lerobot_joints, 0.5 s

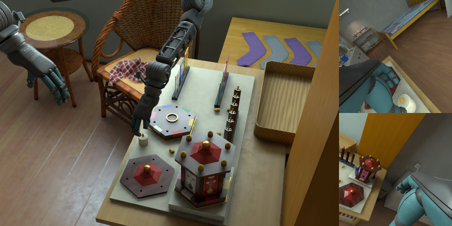R joints 26 68 -10 116 78 -77 1, 501 -345 487, 1 -1 -100, 87 50 0, 96, tips 15 -12 123, 21 106 124, 4 106 125, -13 107 122. L joints 36 29 -81 91 36 -33 9, 422 -25 97, 3 -6 -100, -50 86 -7, 54, tips 15 -12 124, 24 -81 126, 6 -81 125, -10 -40 66. Torso joints 550. Base. Camera 1364 -538 1165, -60 41 -68, 57 82 -1
{"right_j1.pos": 26.3, "right_j2.pos": 67.8, "right_j3.pos": -9.9, "right_j4.pos": 115.9, "right_j5.pos": 78.0, "right_j6.pos": -77.2, "right_j7.pos": 0.6, "right_grip.pos": 100, "right_thumb_x.pos": 15.0, "right_thumb_y.pos": -12.1, "right_thumb_z.pos": 123.1, "right_index_x.pos": 21.1, "right_index_y.pos": 105.7, "right_index_z.pos": 124.2, "right_middle_x.pos": 4.0, "right_middle_y.pos": 106.3, "right_middle_z.pos": 125.3, "right_ring_x.pos": -12.5, "right_ring_y.pos": 106.7, "right_ring_z.pos": 121.6, "left_j1.pos": 36.0, "left_j2.pos": 28.6, "left_j3.pos": -80.6, "left_j4.pos": 90.7, "left_j5.pos": 36.4, "left_j6.pos": -33.1, "left_j7.pos": 8.8, "left_grip.pos": 56, "left_thumb_x.pos": 15.1, "left_thumb_y.pos": -12.3, "left_thumb_z.pos": 124.4, "left_index_x.pos": 23.9, "left_index_y.pos": -81.0, "left_index_z.pos": 125.6, "left_middle_x.pos": 6.0, "left_middle_y.pos": -80.9, "left_middle_z.pos": 125.4, "left_ring_x.pos": -10.1, "left_ring_y.pos": -40.4, "left_ring_z.pos": 65.7, "t1.pos": 550.1, "forward.pos": 0.0, "left.pos": 0.0, "turn_left.pos": 0.0}

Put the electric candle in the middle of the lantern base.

{"right_j1.pos": 26.2, "right_j2.pos": 67.8, "right_j3.pos": -9.9, "right_j4.pos": 115.9, "right_j5.pos": 78.0, "right_j6.pos": -77.2, "right_j7.pos": 0.6, "right_grip.pos": 100, "right_thumb_x.pos": 14.9, "right_thumb_y.pos": -12.0, "right_thumb_z.pos": 123.1, "right_index_x.pos": 21.1, "right_index_y.pos": 105.6, "right_index_z.pos": 124.3, "right_middle_x.pos": 3.9, "right_middle_y.pos": 106.3, "right_middle_z.pos": 125.3, "right_ring_x.pos": -12.6, "right_ring_y.pos": 106.7, "right_ring_z.pos": 121.6, "left_j1.pos": 35.7, "left_j2.pos": 28.1, "left_j3.pos": -80.6, "left_j4.pos": 89.5, "left_j5.pos": 35.6, "left_j6.pos": -32.3, "left_j7.pos": 8.5, "left_grip.pos": 56, "left_thumb_x.pos": 15.3, "left_thumb_y.pos": -12.1, "left_thumb_z.pos": 124.4, "left_index_x.pos": 24.0, "left_index_y.pos": -81.1, "left_index_z.pos": 125.6, "left_middle_x.pos": 6.0, "left_middle_y.pos": -81.0, "left_middle_z.pos": 125.3, "left_ring_x.pos": -10.1, "left_ring_y.pos": -40.4, "left_ring_z.pos": 65.6, "t1.pos": 550.1, "forward.pos": 0.1, "left.pos": 0.0, "turn_left.pos": 0.0}
